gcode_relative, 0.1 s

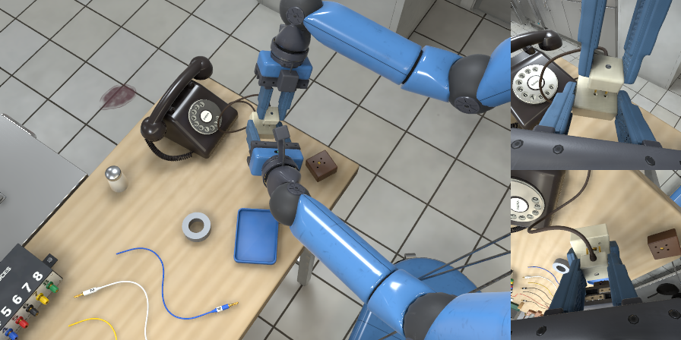R 580 -110 139, 4 44 -90, -79 -53 -30, 31. L 585 -88 98, 60 -71 -38, -80 -52 -29, 50. Camera 302 429 1104, 23 -38 -90, -89 -46 -3

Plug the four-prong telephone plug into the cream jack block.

T1 G91 G1 X0.8 Y-0.3 Z-1.9 A0.2 B0.1 C0.0 S0.0
T2 G91 G1 X0.0 Y0.0 Z0.0 A0.0 B0.0 C0.0 S39.7
